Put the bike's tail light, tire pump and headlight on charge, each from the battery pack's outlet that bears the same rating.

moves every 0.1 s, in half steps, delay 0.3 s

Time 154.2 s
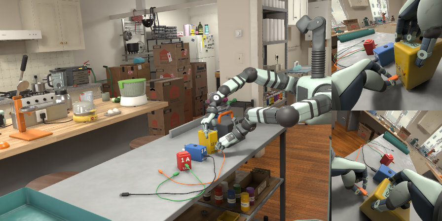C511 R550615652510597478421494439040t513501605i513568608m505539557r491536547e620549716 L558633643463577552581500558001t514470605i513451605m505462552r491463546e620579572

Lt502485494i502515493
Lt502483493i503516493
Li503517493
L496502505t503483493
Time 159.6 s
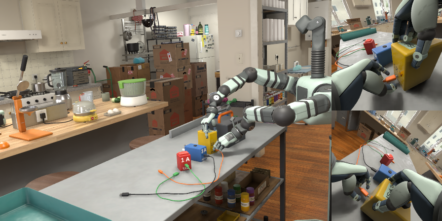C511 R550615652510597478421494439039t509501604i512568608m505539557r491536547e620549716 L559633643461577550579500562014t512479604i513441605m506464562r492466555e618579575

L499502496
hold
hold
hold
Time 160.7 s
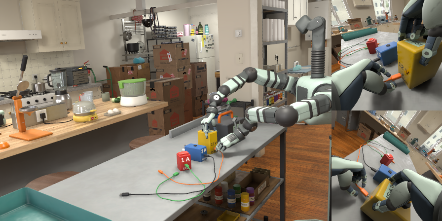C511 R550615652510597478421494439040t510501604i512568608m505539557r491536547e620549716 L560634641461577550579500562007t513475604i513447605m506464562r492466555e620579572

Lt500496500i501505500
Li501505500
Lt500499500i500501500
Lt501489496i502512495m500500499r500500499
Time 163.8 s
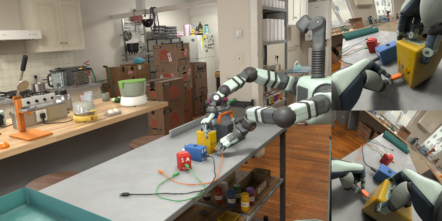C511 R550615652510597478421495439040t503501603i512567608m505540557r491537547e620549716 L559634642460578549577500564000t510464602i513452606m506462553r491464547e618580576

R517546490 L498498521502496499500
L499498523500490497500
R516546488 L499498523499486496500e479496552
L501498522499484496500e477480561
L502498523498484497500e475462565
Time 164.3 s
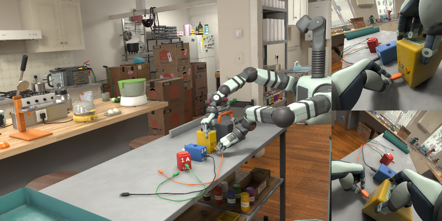C511 R550615652510597478421495439040t503501603i512567608m505540557r491537547e620549715 L559634643459578546574499567000t510463602i513452606m506462553r491464547e617581579

L498498518499486498500e482446560
L494498512500492500500e488454538
R517546490 Le494474519
L495500506
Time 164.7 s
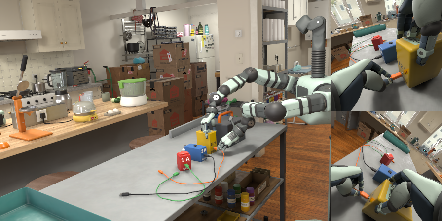C511 R550615652511597478421495439040t503501603i512567608m505540557r491537547e619549715 L561634644456581539565499576000t511463602i513452606m506462553r491464547e612573591

hold
hold
L496500508
L494500512e495490514
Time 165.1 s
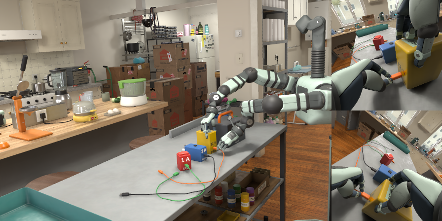C511 R550615652511597478421495439040t503501603i512567608m505540557r491537547e620549715 L560634645455581539564499577000t511463602i513452606m506462553r491464547e612570593

L492500513e495484516
L492500516e496484518
Le497492512
hold
hold
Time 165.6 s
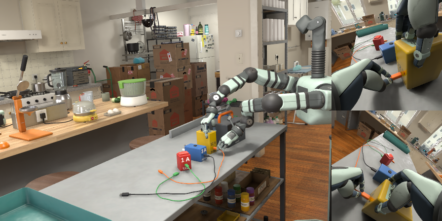C511 R550615652511597479421495439040t503501603i512567608m505540557r491537547e619549715 L560634645455581538564500577000t511463602i513452606m506462553r491464547e612567595

hold
R515544489 L493500510
L495502506e500490503
R513540493 L497502502e498486504
R510536497 L500502500e500484503
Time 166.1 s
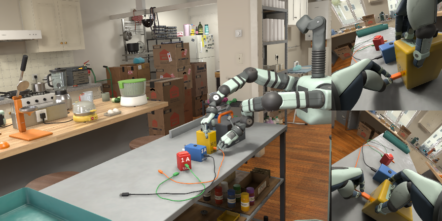C511 R550615652511597479421495439040t502501603i512567608m505540557r491537547e619549714 L560634645455581538564499577000t511463602i513452606m506462553r491464547e612567595

R509536499 L500502500e501486502
R509534499 L500502500e501490502
L500502500
L500502500500500500500
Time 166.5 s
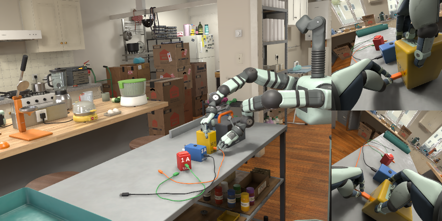C511 R549615652512597479421496438040t503501603i512567608m505540557r491537547e619549714 L560634645455581539564499577000t512463602i513452606m506462553r491464547e612564595

hold
hold
Lt505473484i508537476
Rt508535496i503476496 Lt505474485i508536477
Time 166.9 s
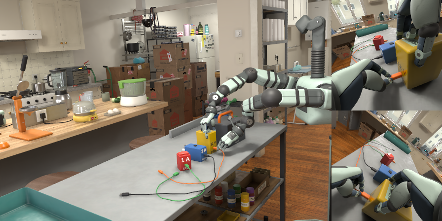C511 R549615652512597479422496438040t504501603i512567608m505540556r491537547e619549714 L560634645455580539564499577000t512462601i513453606m506462553r491464547e612563596

Rt503512501i501492500m500500499 Lt504487493i504520488m500500502r500501501
R510534500t500499500i500501500m501500500 Lt504511503i500494500m500501506r500502505
Rm500500501 Lt504527505i498477502m500500505r500501506
Rm500500501 Lt504529505i497474502m500501506r500500506
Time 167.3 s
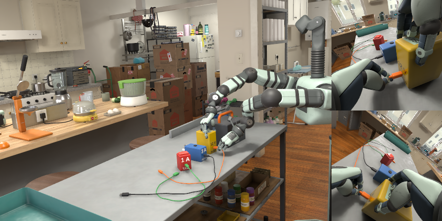C511 R549615652512597479422496438040t504501603i512567608m505540556r491537547e619549714 L560634644455581539564499577000t509457599i515461603m506462553r492464547e612563595

Rt501500500i500500501 Li498477501m500500505r500500504
Rt500498500i499502500 Lt501508500i499490500
Rt500498500i499502500 Lt500501500i500499500r500501501
hold
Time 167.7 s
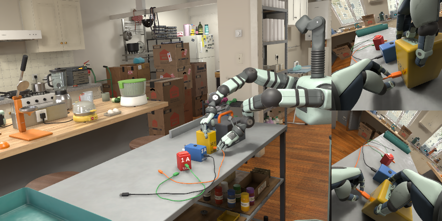C511 R549615652512597478421496439044t503498603i512570608m505540556r491537547e619549714 L560634645455580539564499576022t512484605i513436605m506464561r492466554e612563596

Rm500501500 Li500503500
hold
R510530500i500499500
R508526501
R506516501 L500498497
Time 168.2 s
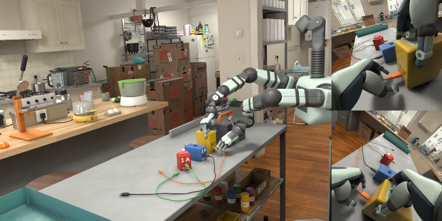C511 R549615652512597478421496439048t503496603i511572608m505540556r491537547e619549715 L560634645455580539564499576023t513486605i512436605m506463563r492466555e612563596

R506504501i500499500 L502494496e501488502
R503486500i500498500m501500501 L505486494e502476503
R501468502i500498500 L510478493e504470499
R503452500i500498500m500500501 L515466489e508460497
R504448499i500498500m499500500 L515460487e511454495
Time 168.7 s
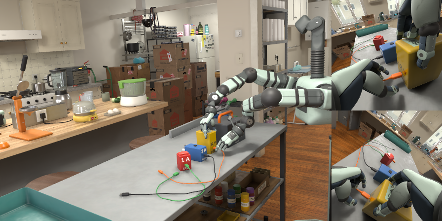C511 R549615652515597479421499438047t503496603i512571608m505540556r491537547e620548714 L560633644455580539564499576023t513486605i512436605m506463563r492466555e612560596

R503450500t501501500i500499500 L512462479e513454488
R503452500t504498501i500507499m500498502r500499504 L502468469e517458475
R503454500t506498501i500512499m500499502 L492478451501502502500e519474452
R504454505t507498501i501512498m500498504r500499504 L483486436e523490429
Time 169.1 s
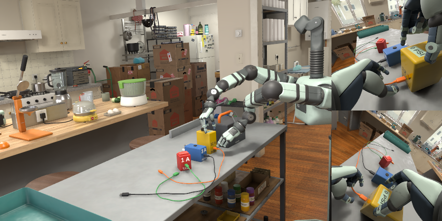C511 R549604652516597480421500439046t504496603i512569608m505540557r491537547e622543713 L562625640455580539565499576023t513486605i512436605m506463563r492466555e615550594

R511458515500504500500i501508499r500499504 L474492420502504503500e528506413
R517464530500506500500m500498503 L471498412501504504500e536516403
R526474550497510500500t502500500i500502499r500499503 L470498408501504504500
R536482570497514500500 L469498409502504503500
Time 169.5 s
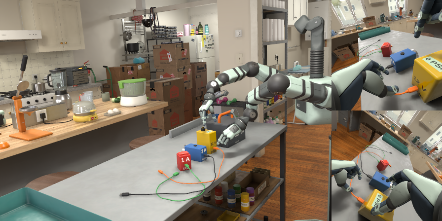C511 R549595653516597480421500439053t510494604i512581606m505538560r491535552e624538714 L559622629455580540565499576023t513486605i512436605m506463563r492466555e620547580

R544488584497516500500e532478585 L470498418504504505500
R547490589498516497500i500501500e537484589 L474498427
R547490592498516497500i500501500 L481498442501502502500
R547490592499518498500 L487498462501502502500
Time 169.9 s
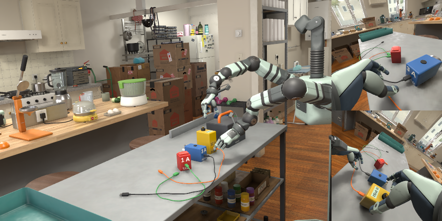C511 R555590664514596477416499446054t512494604i513583605m505537562r491534555e630531730 L552622609454578543567500574023t512486605i512436605m506463563r492466555e630551561

R547494592499518498500 L496500481
R549492591496518498500
R549492591496518498500
R547492589499516498500 L501498502
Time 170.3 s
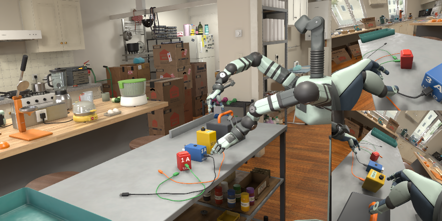C511 R567588686512595472409499460054t513494604i513584605m505537562r491534555e642528748 L548622598453577544568500573023t512486605i512436605m506463563r492466555e634553555

R547490589499516498500
R547490589497518500500
R547492589497518500500e567530558 L503500500
R547492589496518498500
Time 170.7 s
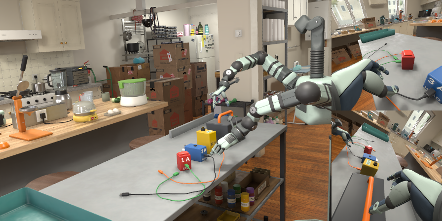C511 R575587703509595469404499470054t513494604i513584605m505537562r491534555e656528763 L548622598453577544568500573023t512486605i512436605m506463563r492466555e635553555

R547492589496518498500
R548490586499516498500e556554546
R544492577499514498500e542564541
R536494567499514498500e531558529
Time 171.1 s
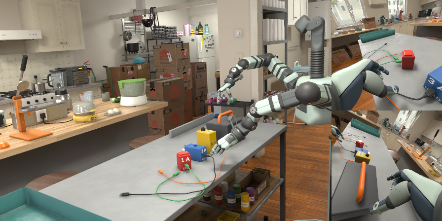C511 R585585723505593465401499484054t513494604i513584605m505537562r491534555e672536776 L548622598453577544568500573023t512486605i512436605m506463563r492466555e635553555

R527494547499510498500e520540518
R517496527500506500500e509524509
R508496511e502508503
R504498502e497500500
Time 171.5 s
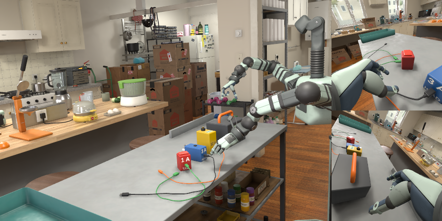C511 R594584740501593462400500495054t513494604i513584605m505537562r491534555e680549783 L548622598453577544568500573023t512486605i512436605m506463563r492466555e634553555

hold
hold
hold
hold
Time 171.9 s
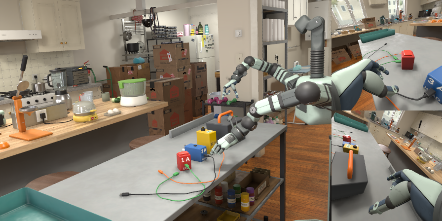C511 R595584741501593462400499497054t513494604i513584605m505537562r491534555e681551784 L548622598453577544568500573023t512486605i512436605m506463563r492466555e634553555

L504498499
R502498496 L506496498
hold
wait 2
B500501500
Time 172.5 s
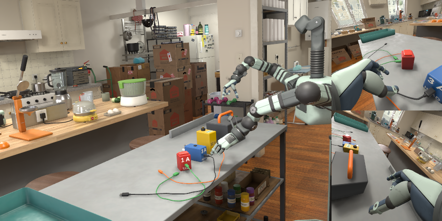C511 R595584741501593462400499497054t513494604i513584605m505537562r491534555e681551784 L548621598453577544568500573023t512486605i512436605m506463563r492466555e635553555

B503505497
B507514493
R499498496 B512523489
B516532485
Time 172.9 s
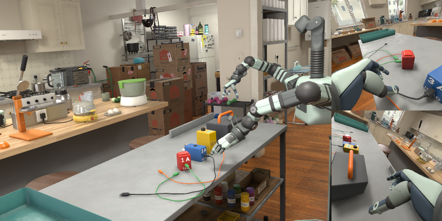C511 R595584741500593462400499497054t513494604i513584605m505537562r491534555e681551783 L547621598453577544569500573023t512486605i512436605m506463563r492466555e634553554

B520540481
L502500496 B523547478
B527552475
B529555473
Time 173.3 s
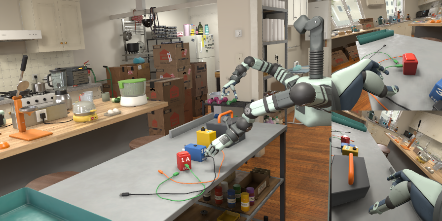C511 R590584731499593463400500502054t513494604i513584605m505537562r491534555e678550771 L536622591456577546572500569023t512486605i512436605m506463563r492466555e622553545

B530558471
B531559471
B531559471
B530557472
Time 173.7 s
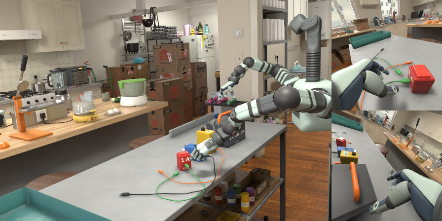C511 R582584717496593463401500511054t513494604i513584605m505537562r491534555e674550750 L516621582460577550578500563023t512486605i512436605m506463563r492466555e599553529

B528555474
B526550476
B523544479
B519537482
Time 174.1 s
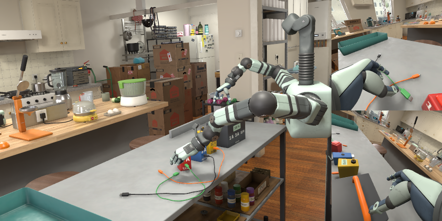C511 R573584702493593463402500519054t513494604i513584605m505537562r491534555e667551728 L496622573464577553583500556023t512486605i512436605m506463563r492466555e573553514

B514529486
B510520490
B506511494
hold
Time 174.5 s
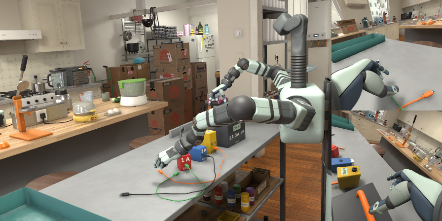C511 R566584694491593464403500524054t513494604i513584605m505537562r491534555e661551714 L483622569467577555586500552023t512486605i512436605m506463563r492466555e556553506

hold
hold
hold
hold
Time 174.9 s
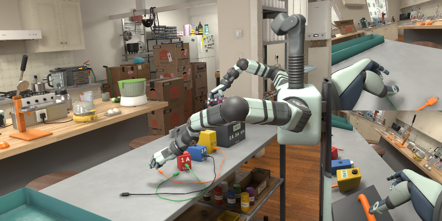C511 R566584694490593464403499525054t513494604i513584605m505537562r491534555e660551711 L482621570467577555586500551023t512486605i512436605m506463563r492466555e553553504

L498500494500496500500
L496500491500490500500
L491500484500482500500
L485502479500474500500
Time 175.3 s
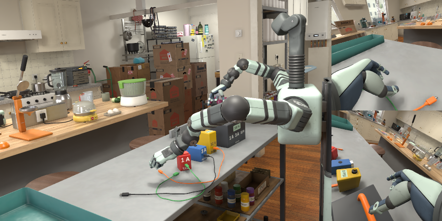C511 R566584694490593464403500525054t513494604i513584605m505537562r491534555e660550711 L481621569466577554585500553023t512486605i512436605m506463563r492466555e553553505

L480506472500468500500
L478506469500466500500
L477506468500464500500
L478506466500462500500
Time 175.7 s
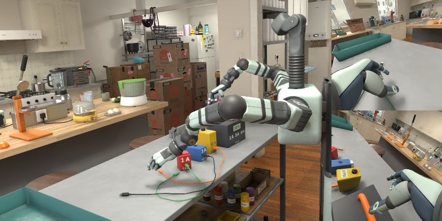C511 R566584694490593464403499525054t513494604i513584605m505537562r491534555e660550711 L478622565457577548575500567023t512486605i512436605m506463563r492466555e550552510

L477504468500462500500
L477504468500464500500
L477506468500464500500
L477506468500462500500
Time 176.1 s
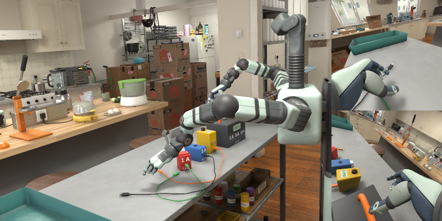C511 R566584694490593464403499525054t513494604i513584605m505537562r491534555e660551711 L472624557446577535554499584023t512486605i512436605m506463563r492466555e546553519

L475504469500462500500
L476506470498464501500
L478514474500470500500
L479520478500476500500
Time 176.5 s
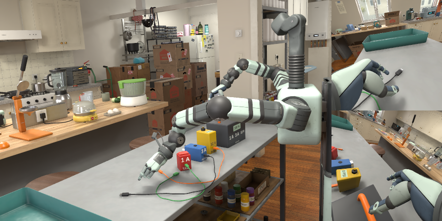C511 R566584694490593464403499525054t513494604i513584605m505537562r491534555e660551711 L465625549438576517525499597023t512486605i512436605m506463563r492466555e543557530

L481526484500482500500
L484530492500490500500
L489524495
L493516497
